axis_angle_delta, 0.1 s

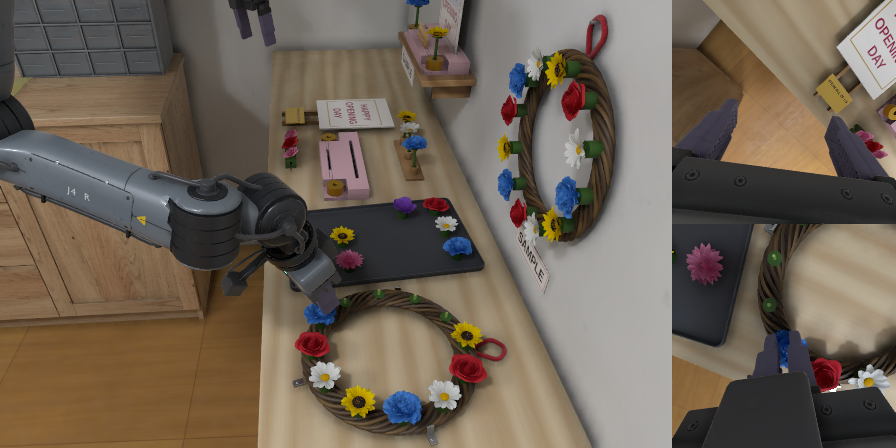R 286 -368 69, 35 7 -93, 21 -98 1, 13. L 445 404 176, 14 -7 -99, 27 -96 11, 94. Base. Camera 74 -872 644, 33 71 -62, 91 -41 0

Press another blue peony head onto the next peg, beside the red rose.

right position: -0.1 0.2 -0.5; rotation: 0.87 0.44 -0.21 0.3; gripper: 1.3
left position: 0.0 0.1 0.0
base: 0.0 0.0 0.0
